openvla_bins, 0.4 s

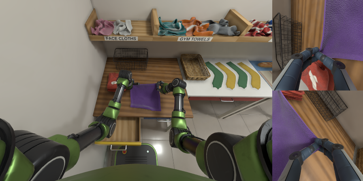R 196 -51 927, -28 -31 91, 51 -85 -13, 0, tips 0 -3 144, 12 1 146, -12 5 147. L -37 -64 933, 16 -14 98, -1 99 15, 0, tips 0 1 144, 12 -5 148, -12 -3 145. Base. Head 0 57. Camera 1639, 0 -54 -84

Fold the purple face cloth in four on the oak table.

129 117 136 128 128 128 0 128 128 128 128 128 128 128 128 128 129 118 137 128 128 128 0 128 128 128 128 128 128 128 128 128 128 128 128 128 128
